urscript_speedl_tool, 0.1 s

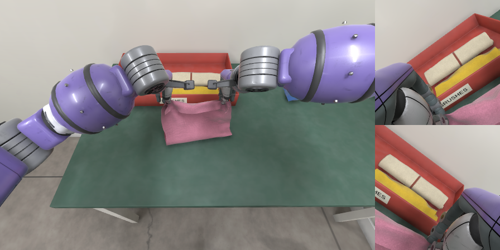R 116 375 374, 0 100 5, -1 -5 100, 0, tips 16 40 124, 22 51 125, 4 47 125, -13 47 122. L -64 375 372, 0 100 6, 1 6 -100, 0, tips 19 -43 123, 20 -55 125, 5 -44 123, -13 -47 121. Base. Head 0 54. Camera 549, 0 81 59, 100 0 0

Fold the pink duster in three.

speedl(in_tool([0.015, 0.014, -0.021, -0.02, 0.00, 0.07]), a=5) # right
rq_move(255) # right
set_thumb([0.000, 0.000, 0.000]) # right
set_index([0.000, 0.000, 0.000]) # right
set_middle([0.000, 0.000, 0.000]) # right
set_ring([0.000, 0.000, 0.000]) # right
speedl(in_tool([-0.012, -0.016, -0.026, 0.03, 0.01, 0.06]), a=5) # left
rq_move(255) # left
set_thumb([0.000, 0.000, 0.000]) # left
set_index([0.000, 0.000, 0.000]) # left
set_middle([0.000, 0.000, 0.000]) # left
set_ring([0.000, 0.000, 0.000]) # left
set_base([0.000, 0.000, 0.00])
set_head([0.00, 0.00])
